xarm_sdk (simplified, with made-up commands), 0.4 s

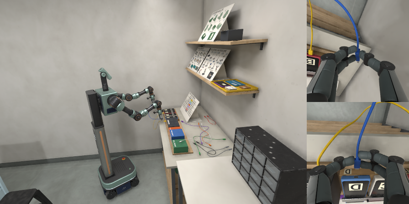R 636 -197 855, 14 0 -99, 39 92 5, 5, tips 0 -13 129, 12 8 130, -12 10 130. L 710 105 965, 18 8 -98, 12 99 10, 3, tips 0 10 145, 12 -10 146, -12 -10 147. Base. Camera -335 -1764 1800, 46 82 -35, 86 -51 -8
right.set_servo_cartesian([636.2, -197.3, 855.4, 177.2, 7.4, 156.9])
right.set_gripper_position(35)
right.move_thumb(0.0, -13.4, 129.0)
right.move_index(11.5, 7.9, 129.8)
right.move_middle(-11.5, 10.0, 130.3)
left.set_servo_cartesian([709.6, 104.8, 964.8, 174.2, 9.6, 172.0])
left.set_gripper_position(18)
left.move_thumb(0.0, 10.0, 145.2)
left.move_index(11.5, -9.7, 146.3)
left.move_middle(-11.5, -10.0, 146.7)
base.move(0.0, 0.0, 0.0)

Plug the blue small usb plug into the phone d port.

right.set_servo_cartesian([635.8, -196.8, 856.0, 177.1, 7.4, 156.8])
right.set_gripper_position(0)
right.move_thumb(0.0, -2.4, 122.5)
right.move_index(11.5, -0.3, 125.5)
right.move_middle(-11.5, 0.4, 125.6)
left.set_servo_cartesian([709.1, 105.4, 965.3, 174.3, 9.5, 171.8])
left.set_gripper_position(0)
left.move_thumb(0.0, -3.2, 139.2)
left.move_index(11.5, 0.5, 142.2)
left.move_middle(-11.5, 1.2, 141.7)
base.move(-0.1, 0.0, 0.0)
